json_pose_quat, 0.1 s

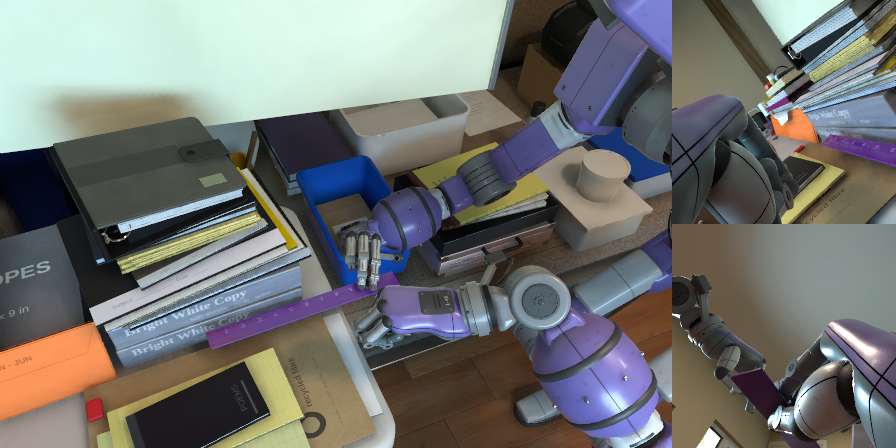R 553 -138 764, 42 91 3, -5 0 100, 0, tips 14 41 125, 24 52 126, 5 53 125, -10 40 60. L 615 -5 839, 54 -19 -82, -77 26 -58, 0, tips 21 -44 80, 18 -47 124, 6 -44 74, -10 -40 66. Camera 799 363 1471, -25 -65 -71, -93 36 0
{"right": {"position": [0.553, -0.138, 0.764], "rotation": [0.170, 0.134, 0.685, 0.696], "gripper": 0.000, "thumb": [0.014, 0.041, 0.125], "index": [0.024, 0.052, 0.126], "middle": [0.005, 0.053, 0.125], "ring": [-0.010, 0.040, 0.060]}, "left": {"position": [0.615, -0.005, 0.839], "rotation": [0.175, -0.554, 0.776, -0.246], "gripper": 0.000, "thumb": [0.021, -0.044, 0.080], "index": [0.018, -0.047, 0.124], "middle": [0.006, -0.044, 0.074], "ring": [-0.010, -0.040, 0.066]}}

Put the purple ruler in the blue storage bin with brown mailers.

{"right": {"position": [0.551, -0.137, 0.768], "rotation": [0.177, 0.128, 0.682, 0.698], "thumb": [0.022, 0.084, 0.098], "index": [0.018, 0.030, 0.115], "middle": [0.005, 0.035, 0.114], "ring": [-0.010, 0.040, 0.058]}, "left": {"thumb": [0.021, -0.045, 0.080], "index": [0.018, -0.047, 0.125], "middle": [0.006, -0.044, 0.075]}}
